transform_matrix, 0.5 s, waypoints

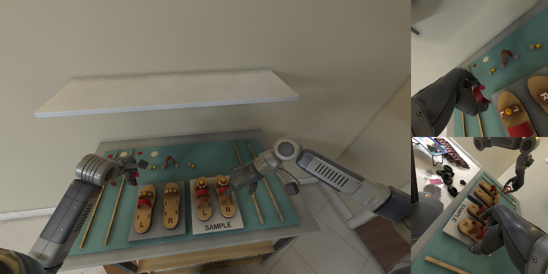R 399 -100 139, 0 0 -100, -17 99 0, 43, tips 15 7 125, 15 87 125, 7 43 74, -10 40 66, -22 39 59. L 458 304 124, 0 0 -100, -97 -23 0, 26, tips 15 -19 124, 16 -74 125, 6 -45 63, -10 -43 56, -22 -41 51. Base. Camera 116 4 670, 73 4 -68, 5 -100 0
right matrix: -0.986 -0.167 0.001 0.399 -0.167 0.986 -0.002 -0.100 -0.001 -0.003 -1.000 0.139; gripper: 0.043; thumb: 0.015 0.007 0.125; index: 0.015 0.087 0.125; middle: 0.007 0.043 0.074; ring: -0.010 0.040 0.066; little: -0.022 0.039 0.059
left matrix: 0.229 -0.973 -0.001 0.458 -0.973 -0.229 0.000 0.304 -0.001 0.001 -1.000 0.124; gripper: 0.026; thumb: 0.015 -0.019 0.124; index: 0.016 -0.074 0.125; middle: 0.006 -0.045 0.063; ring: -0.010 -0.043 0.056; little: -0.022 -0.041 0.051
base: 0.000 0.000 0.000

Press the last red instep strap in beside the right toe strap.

right matrix: -0.986 -0.169 0.007 0.399 -0.170 0.986 -0.006 -0.101 -0.006 -0.007 -1.000 0.139; little: -0.021 0.039 0.059
left matrix: -0.147 -0.989 -0.001 0.445 -0.989 0.147 -0.005 0.269 0.005 0.000 -1.000 0.144; gripper: 0.011; thumb: 0.017 -0.038 0.121; index: 0.018 -0.055 0.121; middle: 0.006 -0.045 0.064; ring: -0.010 -0.043 0.055; little: -0.021 -0.041 0.050
